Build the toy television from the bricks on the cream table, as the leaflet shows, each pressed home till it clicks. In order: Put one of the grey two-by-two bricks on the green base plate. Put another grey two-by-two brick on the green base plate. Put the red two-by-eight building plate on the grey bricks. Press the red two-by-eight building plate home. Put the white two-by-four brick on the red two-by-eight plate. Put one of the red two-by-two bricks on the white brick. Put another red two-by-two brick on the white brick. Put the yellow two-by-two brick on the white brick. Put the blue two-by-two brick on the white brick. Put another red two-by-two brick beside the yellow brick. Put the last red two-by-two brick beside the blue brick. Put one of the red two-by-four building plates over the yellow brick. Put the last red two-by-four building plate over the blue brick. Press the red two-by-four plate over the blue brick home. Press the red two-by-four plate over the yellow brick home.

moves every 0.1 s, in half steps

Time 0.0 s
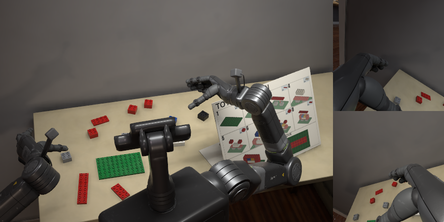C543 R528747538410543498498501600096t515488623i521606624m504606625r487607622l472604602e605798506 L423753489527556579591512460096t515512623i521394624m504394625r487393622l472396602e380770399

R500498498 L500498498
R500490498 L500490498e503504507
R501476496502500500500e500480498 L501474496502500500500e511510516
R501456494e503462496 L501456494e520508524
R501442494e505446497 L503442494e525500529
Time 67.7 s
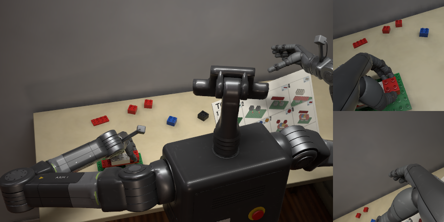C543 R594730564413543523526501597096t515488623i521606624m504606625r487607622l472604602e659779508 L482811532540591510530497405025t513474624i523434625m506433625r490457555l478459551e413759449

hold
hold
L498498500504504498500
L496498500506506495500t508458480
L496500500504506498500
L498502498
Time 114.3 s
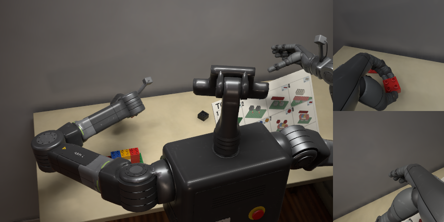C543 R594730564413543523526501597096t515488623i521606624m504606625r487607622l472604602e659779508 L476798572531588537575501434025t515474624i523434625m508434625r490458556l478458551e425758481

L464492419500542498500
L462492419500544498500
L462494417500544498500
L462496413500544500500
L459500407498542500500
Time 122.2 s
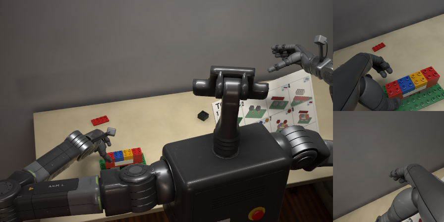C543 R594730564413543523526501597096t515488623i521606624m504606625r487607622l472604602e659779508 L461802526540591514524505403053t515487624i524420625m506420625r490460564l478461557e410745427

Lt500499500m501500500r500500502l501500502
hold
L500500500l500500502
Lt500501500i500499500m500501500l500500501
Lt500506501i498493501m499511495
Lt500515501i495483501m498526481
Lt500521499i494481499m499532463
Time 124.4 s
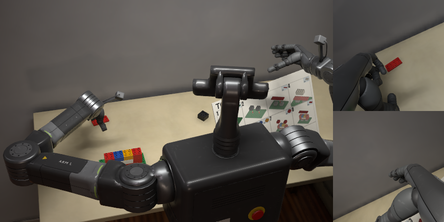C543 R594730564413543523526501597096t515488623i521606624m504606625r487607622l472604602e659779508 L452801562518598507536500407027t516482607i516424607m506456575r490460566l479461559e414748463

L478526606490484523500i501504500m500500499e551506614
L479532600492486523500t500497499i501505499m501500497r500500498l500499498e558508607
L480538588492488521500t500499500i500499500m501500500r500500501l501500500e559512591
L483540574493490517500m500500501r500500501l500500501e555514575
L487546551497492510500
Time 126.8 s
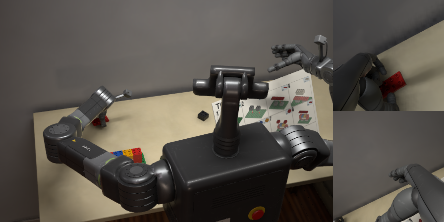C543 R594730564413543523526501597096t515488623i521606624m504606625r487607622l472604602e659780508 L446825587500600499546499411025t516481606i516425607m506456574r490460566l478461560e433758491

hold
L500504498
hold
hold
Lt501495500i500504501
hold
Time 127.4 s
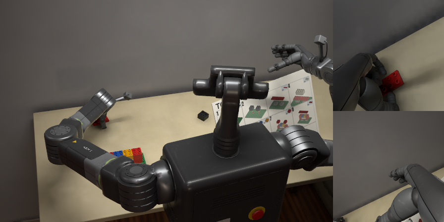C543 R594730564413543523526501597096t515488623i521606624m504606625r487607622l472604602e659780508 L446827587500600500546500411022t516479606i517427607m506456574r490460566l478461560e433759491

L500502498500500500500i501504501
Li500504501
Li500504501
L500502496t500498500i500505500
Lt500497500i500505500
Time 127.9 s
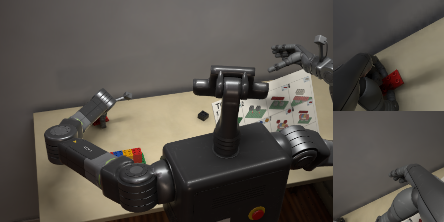C543 R594730564413543523526501597096t515488623i521606624m504606625r487607622l472604602e659780508 L446826587500600500546500411016t517476606i517432607m506456574r490460566l478461560e433759492

Lt500500499i500501500
Lt500498499i500503499m500500498r500500498l501500499
Lt501495498i501505498m500500497r500500497l501500497
Lt501494498i501506498m500500497
Lt501493498i501507498m500500497r500500497l501500497
Lm500500497r500500497
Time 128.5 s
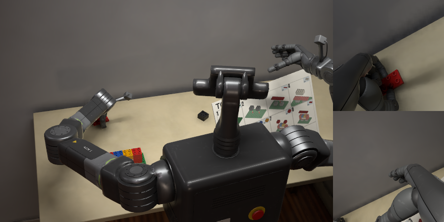C543 R594730564413543523526501597096t515488623i521606624m504606625r487607622l472604602e659780508 L446827587500600500546500411016t517475606i517432607m506456570r490460562l479461556e433759491

Lm500500497r500500497l500500498
Lm500500497r500500497l500500498
hold
Lm500500497r500499497l500499498
hold
Lm500500497l500499498
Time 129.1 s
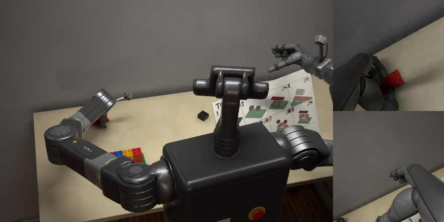C543 R594730564413543523526501597096t515488623i521606624m504606625r487607622l472604602e659780508 L446827587500600500546500411015t517475606i517432607m506456565r491459558l479460553e433759491

L500500498m500499498r499499499
L500486496
L501468492e489478495
L507442483502502500500r500499499l500499499e479466486
L517426468502504500500e470460477
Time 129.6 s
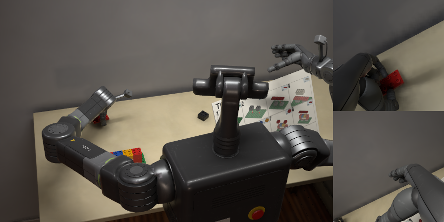C543 R594730564413543523526501597096t515488623i521606624m504606625r487607622l472604602e659779508 L447822586500600500546500411016t517475606i517432607m506455563r490458557l478459551e431756490

L529422449500508498500
L540426430500510496500
L549438417500512496500
L554448409502512496500
L557462404502514496500e467482449
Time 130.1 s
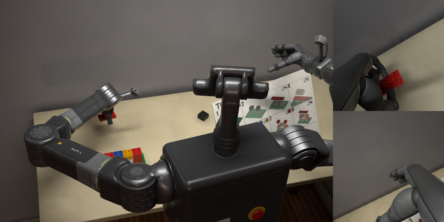C543 R594730564413543523526501597096t515488623i521606624m504606625r487607622l472604602e659780508 L456806570502600502539501408016t518475606i517432607m506455563r490458556l478458551e422749480

L559470400499514494500e469484449
L561480398499514494500e476490454
L561488398500512496500e480498458
L559496402500512496500e485502463
L556502408500510496500e489504471
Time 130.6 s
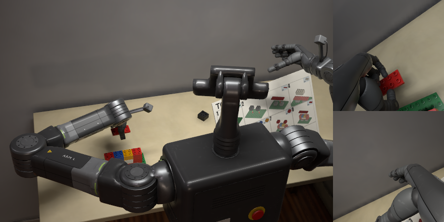C543 R594730564413543523526501597096t515488623i521606624m504606625r487607622l472604602e659779508 L471801546505600503529501404016t518475606i517432607m506455563r490458556l478458551e416747469

L547506421500508498500
L540510434
L530516451
L519518466
L510512483
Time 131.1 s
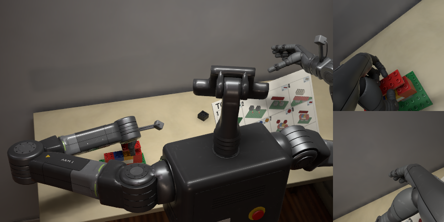C543 R594730564413543523526501597096t515488623i521606624m504606625r487607622l472604602e659780508 L480804532506600503525501403016t518475606i517432607m506455563r490458556l478458551e415750465

L503506494
hold
hold
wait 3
L498498502
hold
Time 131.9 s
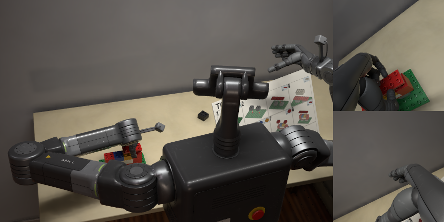C543 R594730564413543523526501597096t515488623i521606624m504606625r487607622l472604602e659780508 L481805531506600502525501403016t518475606i517432607m506455563r490458556l478458551e415751466

hold
hold
L500502498500504498500
L500506496498506498500
L500510496
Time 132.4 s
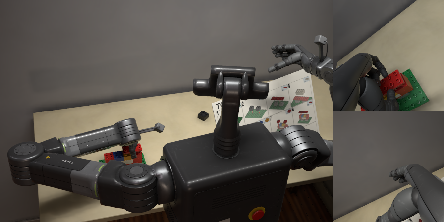C543 R594730564413543523526501597096t515488623i521606624m504606625r487607622l472604602e659780508 L481806531507600501523500403016t518475606i517432607m506455563r490458556l478458551e415751465

L500510498
L498508500
L498506500
L498504498
L500504498
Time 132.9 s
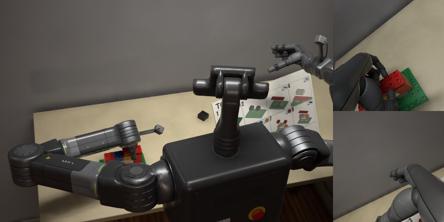C543 R594730564413543523526501597096t515488623i521606624m504606625r487607622l472604602e659780508 L481807531507600501523500403016t518475606i517432607m506455563r490458556l478458551e415752465

L500504498
L500504500
L498504500
L498504500t499494498r500499500
hold
L498504500
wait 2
Lt500497499i501504499
Lt501500500i500501500
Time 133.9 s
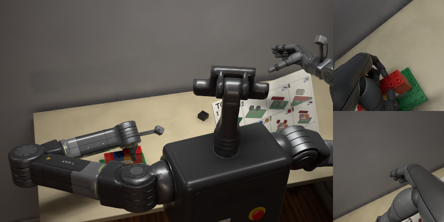C543 R594730564413543523526501597096t515488623i521606624m504606625r487607622l472604602e659780508 L481808531507600501523500403016t517475606i517432607m506455563r490457556l478458551e415752465

Lt500501500i500499500
Lt500502500i500498500
Lt499503500i500497500
Lt499503500i499497500
L500498500t499505500i499495500m500501504r500502503l500501503
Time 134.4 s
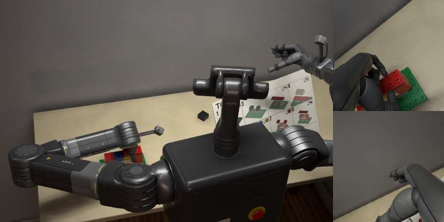C543 R594730564413543523526501597096t515488623i521606624m504606625r487607622l472604602e659780508 L481809531507600501523500403022t517478606i517428608m506455563r490457556l478458551e415752465

Lm500501507r500503504
Lm500501507r500502506l501502506
Lm500500506r500501505l500501503
Lm500500504r500500504l500500503
L498498498t500499500m500500503l500500502
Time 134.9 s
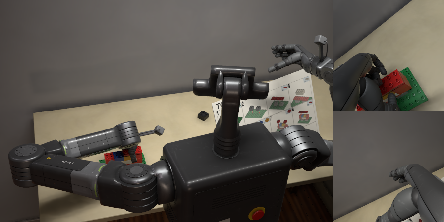C543 R594730564413543523526501597096t515488623i521606624m504606625r487607622l472604602e659780508 L481808531507600501523500403026t517482606i516425608m506457573r490460564l478460557e415752465

Lr500500502
Lr500500502l501500502
L500488496500504500500
L497468492500510500500l500500501
L494456480502520500500
L489458469502530502500
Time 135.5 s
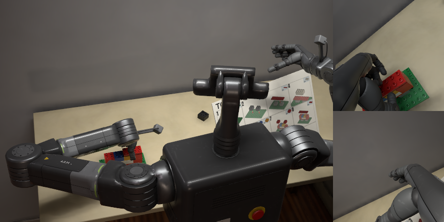C543 R594730564413543523526501597096t515488623i521606624m504606625r487607622l472604602e659780508 L480804529507600501517500401025t517481606i516425608m506457574r490460566l478461559e414750462

L488468457502538502500
L486480453500540502500
L486490453500540502500
L486498453500542502500
L488504455500542502500
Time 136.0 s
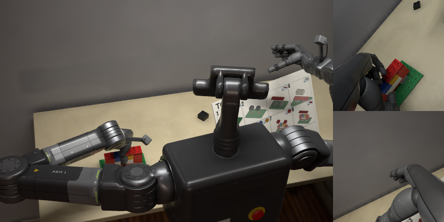C543 R594730564413543523526501597096t515488623i521606624m504606625r487607622l472604602e659780508 L477799519504600500484501401025t517481606i516425608m506457574r490460566l478461559e410745444

L488508457500542502500
L488512459500542502500
L488518459500542502500
L488522461500542502500
L489528463500542502500
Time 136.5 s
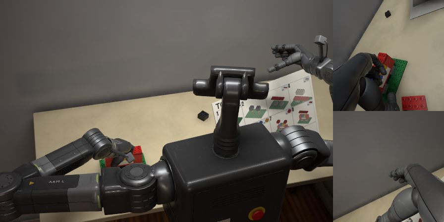C543 R594730564413543523526501597096t515488623i521606624m504606625r487607622l472604602e659780508 L475803508502600500452501413025t517481606i516425608m506457574r490460566l478461559e410743430

L489534465502542502500
L489542471502540502500
L492546477500534502500
L497546484500526502500
L499536492500516502500
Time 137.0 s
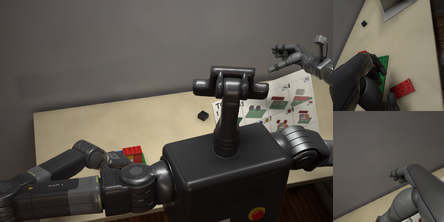C543 R594730564413543523526501597096t515488623i521606624m504606625r487607622l472604602e659780508 L473813502501600500428500431025t517481606i516425608m506457574r490460566l478461559e410744426

L498520498
hold
hold
L500498500
L500502500
L500514502e499498510
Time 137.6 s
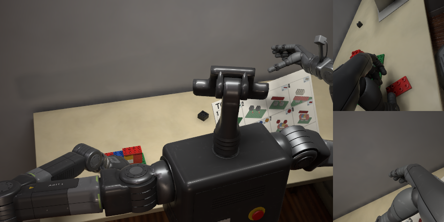C543 R594730564413543523526501597096t515488623i521606624m504606625r487607622l472604602e659780508 L473816501500600500426500433025t517481606i516425608m506457574r490460566l478461559e410745427

L500530502
L498544502
L498548502
L500542500500502500500
L500530500
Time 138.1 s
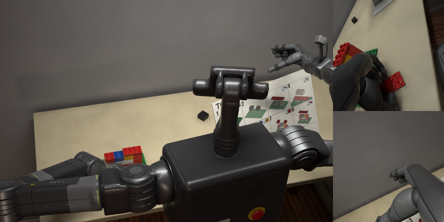C543 R594730564413543523526501597096t515488623i521606624m504606625r487607622l472604602e659780508 L473826501500600500425500433025t517481606i516425608m506457574r490460566l478461559e410747430

L500516500
hold
hold
Lt500498500i500502501
L498502500t500496500i500504501
hold
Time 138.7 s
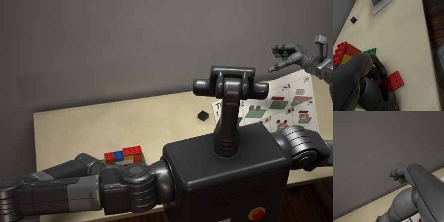C543 R594730564413543523526501597096t515488623i521606624m504606625r487607622l472604602e659780508 L473827502500600500425500434021t517478606i517428607m506457574r490460566l478461559e410747431

Li500505500
Li500505500
Lt500497500
Li501504501
Lt500501500i500501500
Lt500498499i500503499m500500498r500500498l501500499
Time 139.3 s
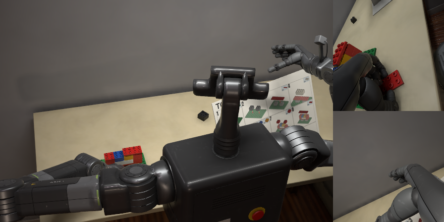C543 R594730564413543523526501597096t515488623i521606624m504606625r487607622l472604602e659780508 L473827502500600500425500434017t516477606i517433607m506457574r490460566l478461559e410747431

Lt501495498i501505498m500500497r500500497l501500497
Lt501494498m500500497r500500497
Lt501494498i501507498m500500497r500500497l501500497
Lm500500497r500500497
Lm500500497r500500497l500500498
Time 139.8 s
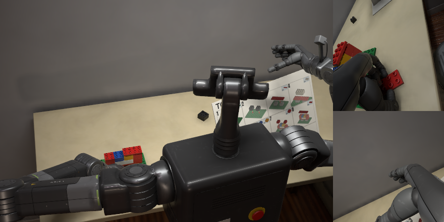C543 R594730564413543523526501597096t515488623i521606624m504606625r487607622l472604602e659780508 L473827502500600500425500434015t517475606i517432607m506457569r490460561l479460555e410747431

Lm500500497r500500497l500500498
hold
Lm500500497r500499497l500499498
hold
hold
L498486500500498500500m500499498r499499499l500499499
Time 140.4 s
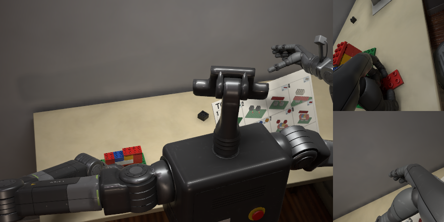C543 R594730564413543523526501597096t515488623i521606624m504606625r487607622l472604602e659780508 L473827502500600500425500434015t517475606i517432607m506457565r491459557l479459552e410747431

L498468502500494500500
L497450506500480498500
L497444508498468498500m500499499r500499499
L495444511498460498500
L495450512500460496500
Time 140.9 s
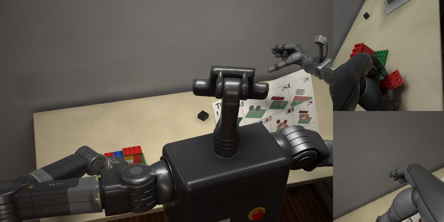C543 R594730564413543523526501597096t515488623i521606624m504606625r487607622l472604602e659780508 L472816503501600500438500421016t518475606i517432607m506455562r490458556l478459551e410745427

L495454516500458496500
L494458519500460496500
L492460523498458498500
L490464525498458498500
L492466527500458498500
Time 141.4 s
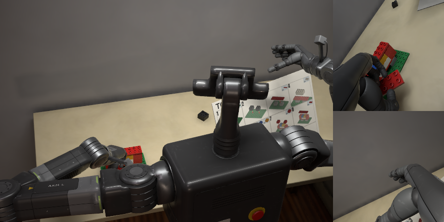C543 R594730564413543523526501597096t515488623i521606624m504606625r487607622l472604602e659780508 L471806507504600500469501405016t518475606i517432607m506455562r490458556l478459551e410744426

L491468531500460498500
L489472533498460498500e496496539
L487476537498458496500e498496548
L486482541500458496500e498500548
L484486546500460498500e501504556
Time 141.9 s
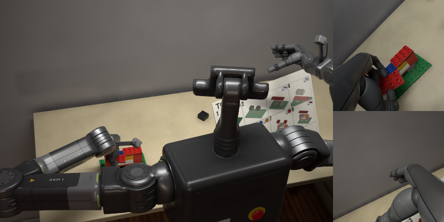C543 R594730564413543523526501597096t515488623i521606624m504606625r487607622l472604602e659780508 L468800516506600501503500400016t518475606i517432607m506455562r490458556l478459551e409743435

L483494552500462498500e504506562
L483504554498466498500e504506562
L486516543498478500500
L491522529500490500500t499494498r500499500
L493516515
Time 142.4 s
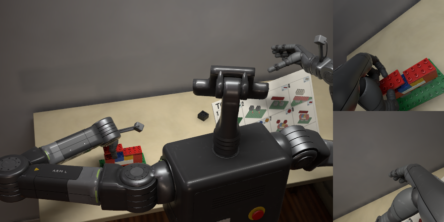C543 R594730564413543523526501597096t515488623i521606624m504606625r487607622l472604602e659779508 L465802526507600501525499403016t517475606i517432607m506455562r490458556l478459551e410745447

hold
hold
hold
hold
L502506498
L502512498498500498500
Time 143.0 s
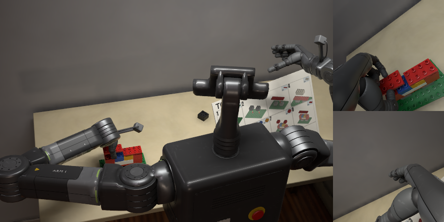C543 R594730564413543523526501597096t515488623i521606624m504606625r487607622l472604602e659780508 L465803527507600502525500403016t517475607i517432607m506455562r490457556l478459551e410746448

L504518498
L502520500
L502518500
L500512500
L500506500
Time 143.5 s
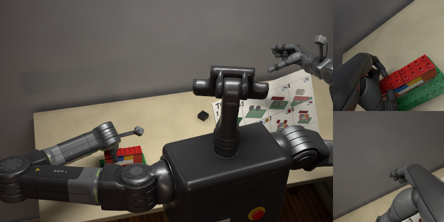C543 R594730564413543523526501597096t515488623i521606624m504606625r487607622l472604602e659780508 L465807527508600501525499403016t517475607i517432607m506455562r490457556l478459551e410747448

L500504500
L500504500
hold
L500504500
L498506500
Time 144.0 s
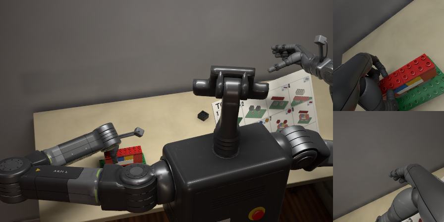C543 R594730564413543523526501597096t515488623i521606624m504606625r487607622l472604602e659780508 L466808527508600501525499403016t517475607i517432607m506455562r490457556l478459551e411748448

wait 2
Lt500496498i501506498
L500504500t500499500i500502500
Lt500501500i500499500
L500502500t500502500
Lt500502500i500498500
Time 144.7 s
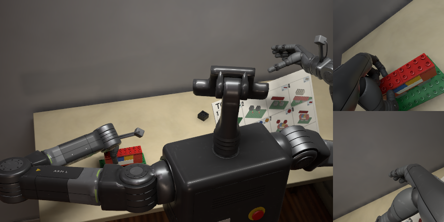C543 R594730564413543523526501597096t515488623i521606624m504606625r487607622l472604602e659780508 L466808527508600501525499403018t517476606i517431607m506455562r490457556l478459551e411748449

Lt500503500i500498500
Lt499505500i499494500m500501502r500501501l500501501
Lt498510504i498489504m500501506r500502504l500501504
Lt498511508i498488509r500501503l500501503
Lt499508507m500500506r500501506l501501506
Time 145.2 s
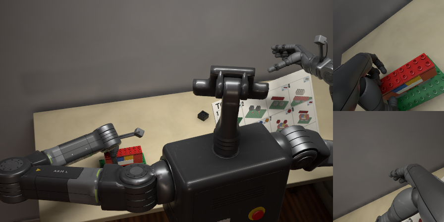C543 R594730564413543523526501597096t515488623i521606624m504606625r487607622l472604602e659780508 L466809527508600501525499403036t515488613i515417615m506456568r490459560l478460555e411748449

Lm500500506r500501505l501501504
Lt499501502i500499501m500501505r500501505l501501504
Lt500501501r500500502
Lr500500502l500500501
L498498500r500500501
hold
L500496500
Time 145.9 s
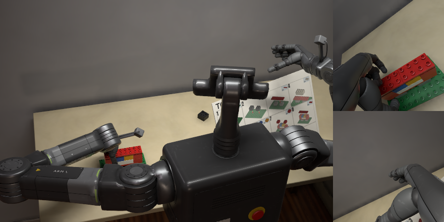C543 R594730564413543523526501597096t515488623i521606624m504606625r487607622l472604602e659780508 L465808527508600501525499403040t515491615i515416617m506457574r490460566l479461560e411748448

L500486500504504500500
L500474498508510499500
L498470498512518501500
L498474496516524501500
L498478496520528500500
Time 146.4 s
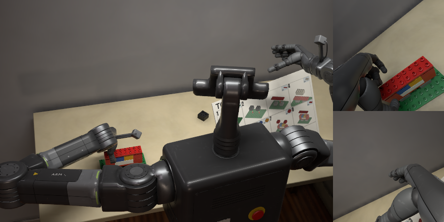C543 R594730564413543523526501597096t515488623i521606624m504606625r487607622l472604602e659780508 L466803527508599508513507401040t515491615i515416617m506457574r490460566l479461560e410746443

L498480496520530498500
L496482498520530498500
L496482498520530498500
L496480498520528498500
L496480498518526498500
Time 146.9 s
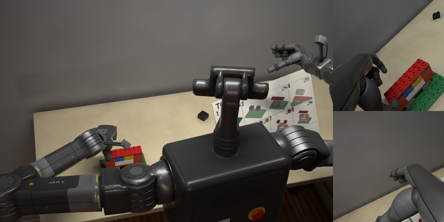C543 R594730564413543523526501597096t515488623i521606624m504606625r487607622l472604602e659780508 L465798527513597522489524403040t515491615i515416617m506457574r490460566l479461560e410744431

L498486500512516499500
L498494500
hold
L498500500500500500500
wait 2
Lt505498501i500497500m500500502
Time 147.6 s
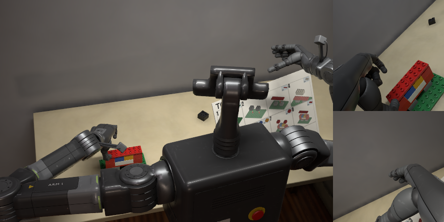C543 R594730564413543523526501597096t515488623i521606624m504606625r487607622l472604602e659780508 L465797527514596525484527405040t515491615i515416617m506457574r490460566l479461560e410744428

Lt529484502i502487501m499497518r500501505l500500501
Lt550463494i504464496m498472545r498491535l500500514
Lt550443478i507455488m498421543r494448553l492478540
Lt524434464i509460480m499402511r493404528l482435536
Lt490440464i507482488m500423480r495414498l478421507
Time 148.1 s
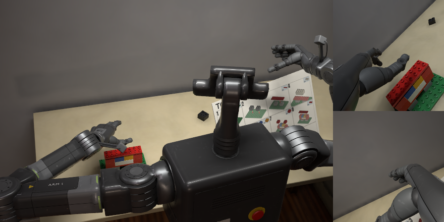C543 R594730564413543523526501597096t515488623i521606624m504606625r487607622l472604602e659780508 L465797527514596525484527405043t576422589i524362602m504367619r483386618l465417606e410744428

Lt481463476i504492493r499454482l488444485
Lt486485491i501501502m500491492r500489492l498480487
Lt496505505i494521518m500521514r500507504
Lt494521513i491554528m500572519r502549516l502517510
Lt484535513i492579520m501599484r505587493l511559511
